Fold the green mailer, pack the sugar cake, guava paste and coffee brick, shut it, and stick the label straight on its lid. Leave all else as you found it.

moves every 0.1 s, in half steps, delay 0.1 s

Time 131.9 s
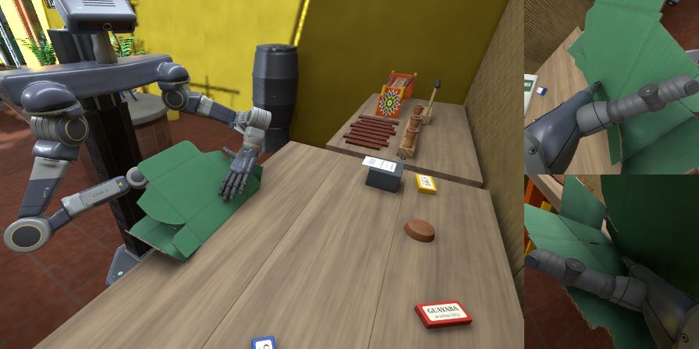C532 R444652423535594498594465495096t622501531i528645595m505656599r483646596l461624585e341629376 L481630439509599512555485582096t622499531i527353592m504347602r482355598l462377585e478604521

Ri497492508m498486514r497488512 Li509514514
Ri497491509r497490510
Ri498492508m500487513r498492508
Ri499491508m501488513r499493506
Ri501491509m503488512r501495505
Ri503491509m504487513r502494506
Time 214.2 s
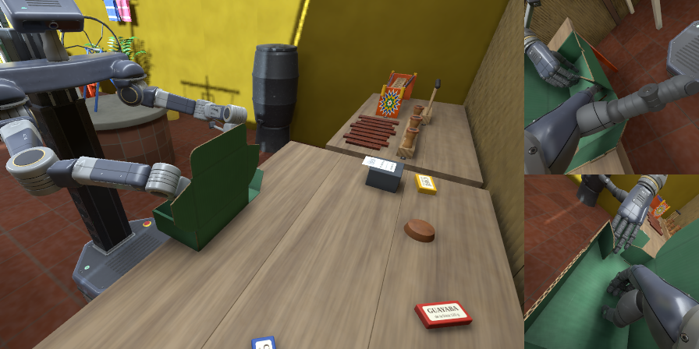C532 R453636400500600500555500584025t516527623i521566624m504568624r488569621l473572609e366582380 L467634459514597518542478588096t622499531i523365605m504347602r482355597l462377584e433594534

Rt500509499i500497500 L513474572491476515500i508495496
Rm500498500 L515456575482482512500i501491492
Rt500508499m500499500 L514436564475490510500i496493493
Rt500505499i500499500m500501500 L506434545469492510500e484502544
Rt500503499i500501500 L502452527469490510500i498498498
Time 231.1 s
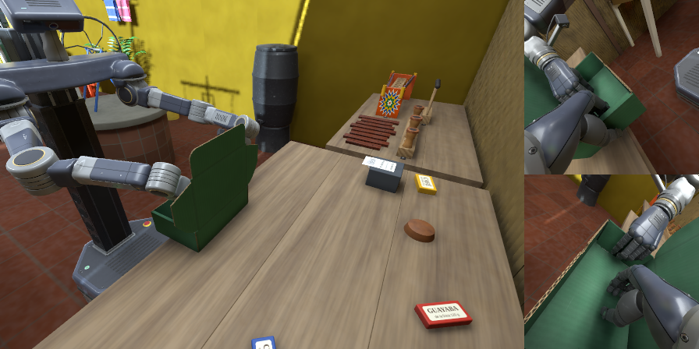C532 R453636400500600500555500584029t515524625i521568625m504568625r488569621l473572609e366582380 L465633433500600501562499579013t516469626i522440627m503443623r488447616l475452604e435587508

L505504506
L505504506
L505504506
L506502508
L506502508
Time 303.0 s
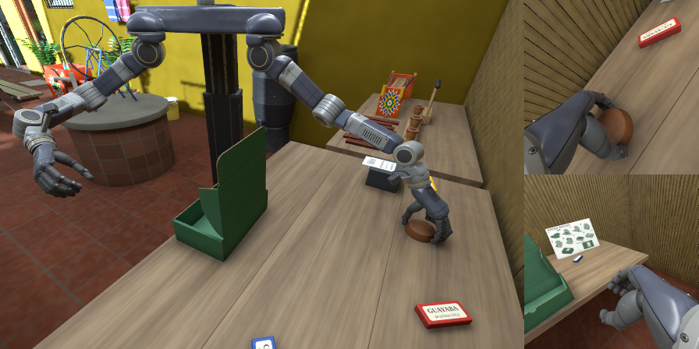C532 R377597393576565499507491401041t515519624i521575625m504575625r488576622l472578609e332570496 L618636389500600500442500581074t515499624i524411625m506409625r490460565l479461559e558573473

Li499506501m500508500r500500497l501499497
Li500506500r500500497
Li500506500r500500497l500500498
Lr500500497l500500498
hold
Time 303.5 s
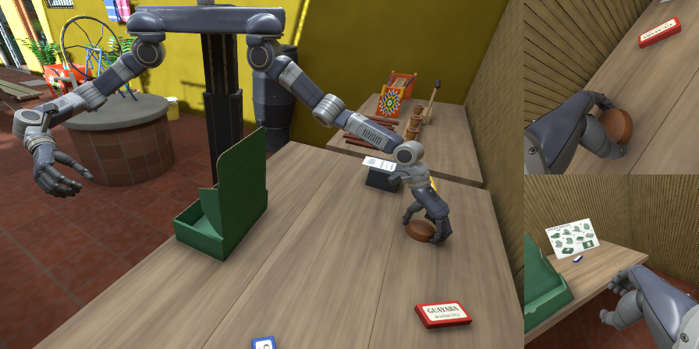C532 R377597393576565499507491401041t515519624i521575625m504575625r488576622l472578609e332570496 L618636389500600500442500581071t515497625i524413625m506411625r491460560l479460554e558573473

Lt500488500i499506500r499499498l500499498
hold
Lt501489500m500508499r500499499
Li500507500r500499499l500499499
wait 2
L498480501t500489500r500499499
L498454501e514488514
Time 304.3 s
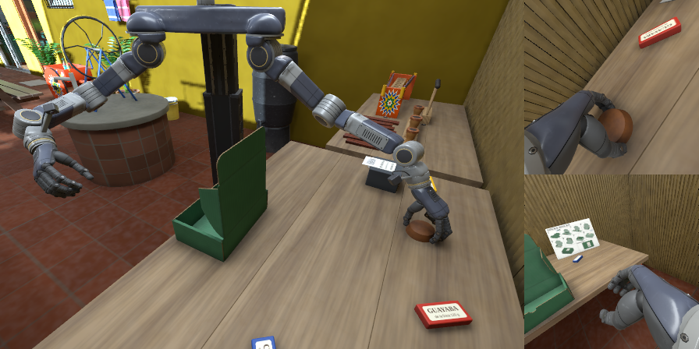C532 R377597393576565499507491401041t515519624i521575625m504575625r488576622l472578609e332570496 L618636390500600500442500581067t515495625i524414625m507413625r490459557l478458551e558573473

L503424500
L500406503
L493396501t500488500i500506500m499507500r499499500
L480400498
L455414496e512486518
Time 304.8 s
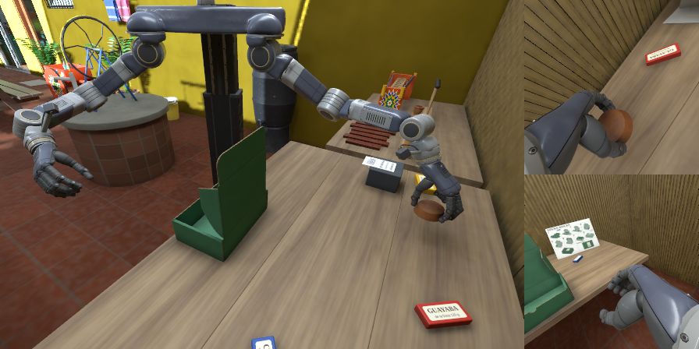C532 R377597393576565499507491401041t515519624i521575625m504575625r488576622l472578609e332570496 L616611389500600500442500581064t515494625i524416626m506414625r490457556l478458551e563568478

L428432494e506496521
L412446494e500504516
L407454491e497508505
L407456491e497506497
L404456490e498500491
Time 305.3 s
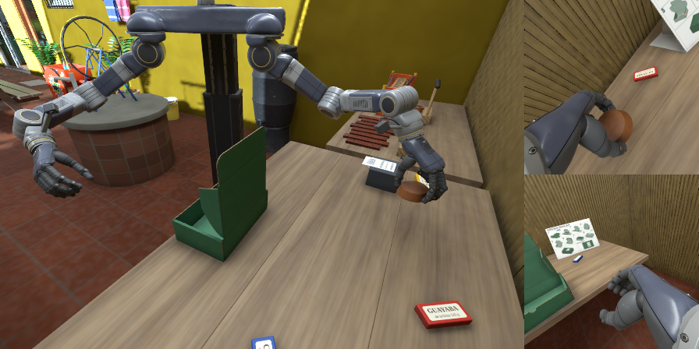C532 R377597393576565499507491401041t515519624i521575625m504575625r488576622l472578609e332570496 L593596387501600500441500581063t515494625i524417626m506414626r489457556l478458551e563569481

L404454490e499496486
L404456490t500489500i499505500m501507499e499494477
L404456490e500490472
L407454491e499486464
L407454491501498502500e497482458
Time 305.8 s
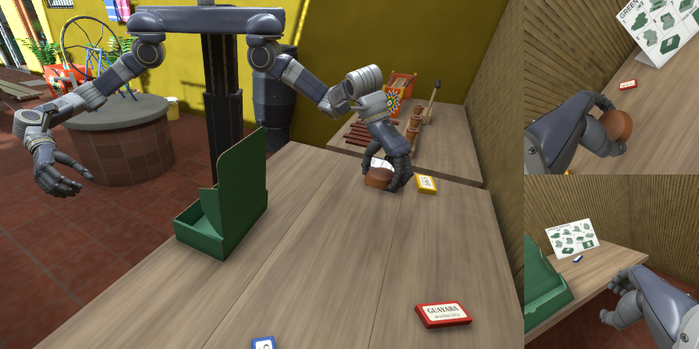C532 R377597392576565499507491401041t515519624i521575625m504575625r488576622l472578609e332570496 L567584384500600500441500581062t515493625i524417626m507415626r489457556l478458551e563567475

L407454491e495480453
L407454491500500500500e494478448
L408454492e490474444
L407454494e483474439
L406454492e480468434
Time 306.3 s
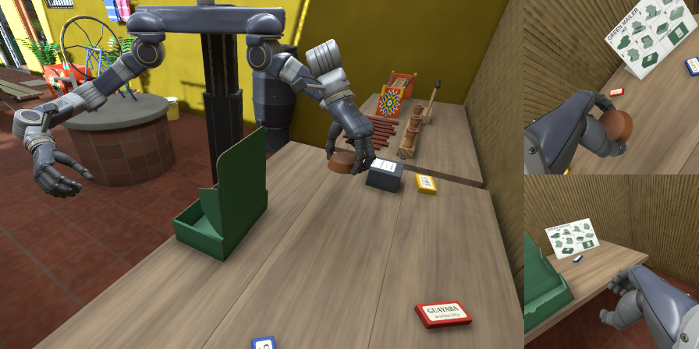C532 R377597392576565499507491401041t515519624i521575625m504575625r488576622l472578609e332570496 L544572381501600500441500580062t515493625i524417626m507415626r489457556l478458551e561562464

L407456491e475464432
L407454491e474452433
L408454492e478430438
L408456492e480408444
L408456492e478400451
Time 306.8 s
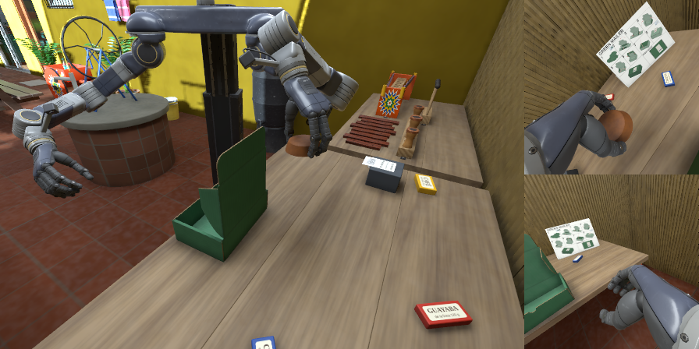C532 R377597392576565499507491401041t515519624i521575625m504575625r488576622l472578609e332570496 L518560378501600500441500580062t515493625i524417626m507415626r489457556l478458551e555549445

L408454492t500489499m499506499e466396453
L408454492e456398459
L407454494e443402462
L405456495e436404469
L408464501498498501500e432424473
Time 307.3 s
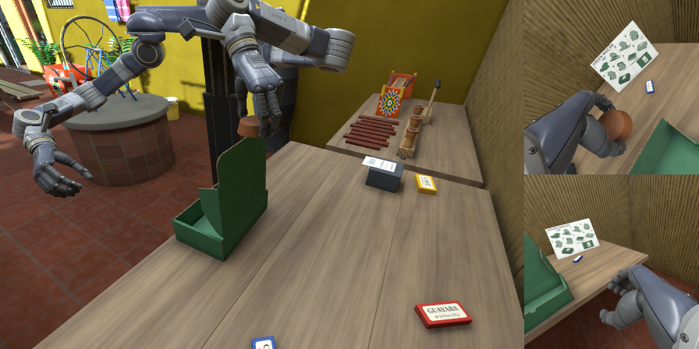C532 R377597392576565499507491401041t515519624i521575625m504575625r488576622l472578609e332570496 L491548375501600500441500580061t515492624i523417626m506415626r489457556l478458551e544521433

L411484521e438450478
L419510543e450470484
L440536559e467490488
L458554568e482494494
L467564573501500502500e486496496
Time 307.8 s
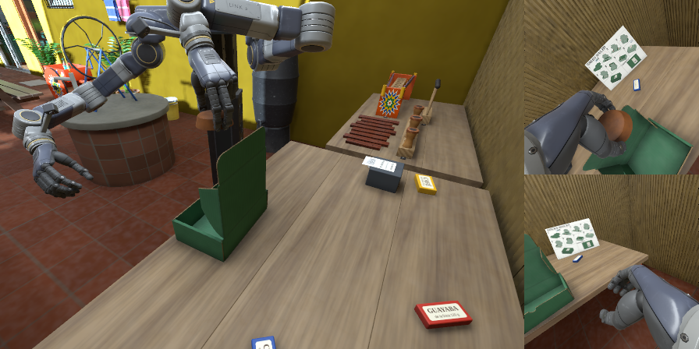C532 R377597393576565499507491401041t515519624i521575625m504575625r488576622l472578609e332570496 L470551385501600499440501580061t515492624i523417626m506415626r489457556l478458551e529508427

L470564574e481490495
L470564574e474498490
L470566574e466512484
L472574564e459508485
L481582549e459514485
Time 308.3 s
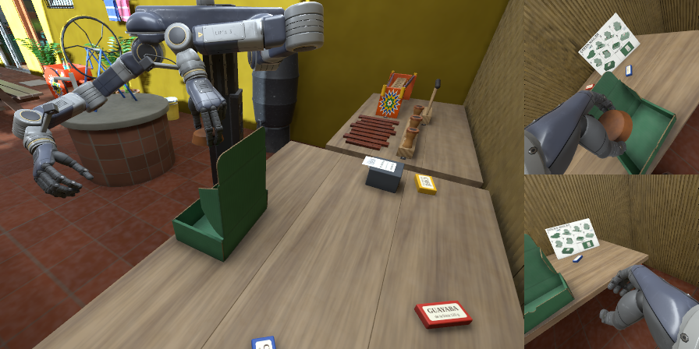C532 R377597393576565499507491401041t515519624i521575625m504575625r488576622l472578609e332570496 L460572406500600500440500580061t515492624i523417626m506415626r489457556l478458551e520508424

L490590532e469536481
L497598518e475552482
L499598521e479558484
L502590534500498500500e476556486
L505574547e478548489
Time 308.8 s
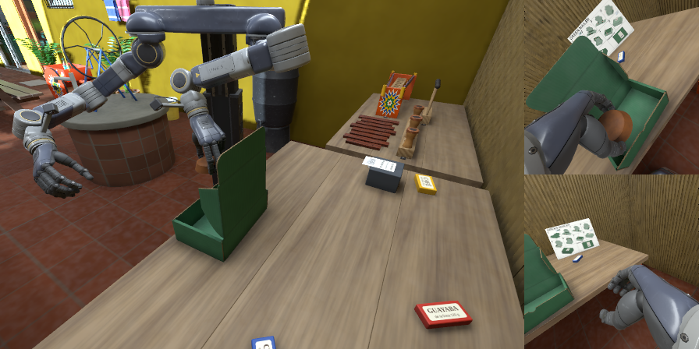C532 R377597392576565499507491401041t515519624i521575625m504575625r488576622l472578609e332570496 L458597413500600500439500580061t515492624i523417626m506415626r489457556l478458551e513518420

L505558550e481542492
L504532533e486522496
hold
L501498502
Lt499489500i500505500m501507499
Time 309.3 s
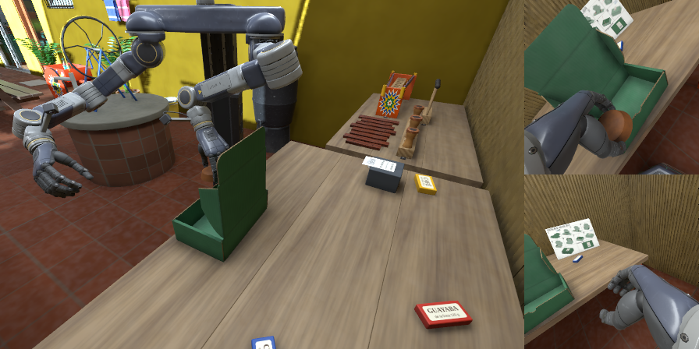C532 R377597393576565499507491401041t515519624i521575625m504575625r488576622l472578609e332570496 L459607421500600500439500579061t515492624i523417626m506415626r489457556l478458551e508527418

hold
hold
L503498503
hold
hold
